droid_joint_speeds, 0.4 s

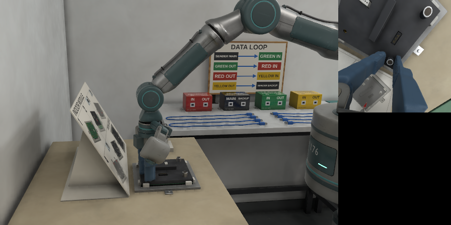R joints 0 66 68 0 46 -17, 721 -5 37, 0 0 -100, -29 96 0, 24. Torso joints 258. Base. Camera 822 932 498, -16 -95 -27, -99 16 2

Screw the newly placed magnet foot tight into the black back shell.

[0.02, -0.03, 0.07, -0.02, -0.03, -2.14, 0.74, 0.000, 0.000, 0.000, 0.000]
